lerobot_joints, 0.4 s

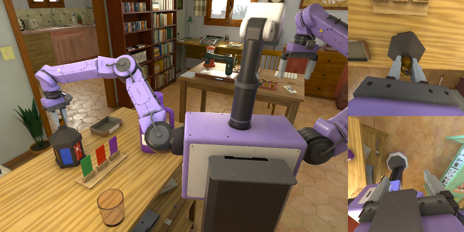R joints 170 51 57 100 27 -155 113, 336 -259 448, 0 0 -100, 0 -100 0, 94. L joints 135 24 -82 75 70 -94 -4, 268 723 221, 0 0 -100, -85 53 0, 28. Torso joints 808. Base. Camera -529 163 706, 88 6 -47, 7 -100 1
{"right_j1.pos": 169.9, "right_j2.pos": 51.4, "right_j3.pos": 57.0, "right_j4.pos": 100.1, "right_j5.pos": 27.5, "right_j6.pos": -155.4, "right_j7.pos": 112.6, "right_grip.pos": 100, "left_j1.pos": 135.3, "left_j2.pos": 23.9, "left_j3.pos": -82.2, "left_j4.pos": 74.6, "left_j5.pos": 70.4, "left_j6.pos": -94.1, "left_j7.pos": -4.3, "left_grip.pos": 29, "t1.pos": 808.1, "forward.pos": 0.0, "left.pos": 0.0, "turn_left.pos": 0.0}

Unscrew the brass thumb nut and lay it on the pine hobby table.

{"right_j1.pos": 169.9, "right_j2.pos": 51.4, "right_j3.pos": 57.1, "right_j4.pos": 100.2, "right_j5.pos": 27.4, "right_j6.pos": -155.3, "right_j7.pos": 112.6, "right_grip.pos": 100, "left_j1.pos": 132.1, "left_j2.pos": 23.9, "left_j3.pos": -84.3, "left_j4.pos": 74.0, "left_j5.pos": 75.4, "left_j6.pos": -96.7, "left_j7.pos": 54.9, "left_grip.pos": 0, "t1.pos": 808.5, "forward.pos": 0.0, "left.pos": 0.0, "turn_left.pos": 0.0}
